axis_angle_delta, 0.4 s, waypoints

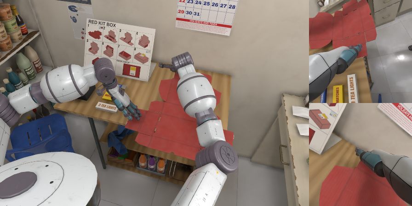R 1031 -128 887, 1 0 -100, 100 -1 1, 0, tips 83 118 98, 33 101 130, 7 105 138. L 736 137 867, -13 40 -91, -30 85 42, 35, tips 73 -128 92, 38 -178 119, 6 -190 125. Base. Camera 75 -253 1720, 67 18 -72, 28 -96 2

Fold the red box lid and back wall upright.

right position: -5.1 0.1 8.8; rotation: 0.17 0.99 0.04 0.6; index: 0.0 0.0 0.0; middle: 0.0 0.0 0.0
left position: -0.2 0.4 -0.7; rotation: 0.87 0.49 0.01 3.6; gripper: 2.1; index: 0.0 0.0 0.0; middle: 0.0 1.0 1.1
base: 0.0 0.0 0.0
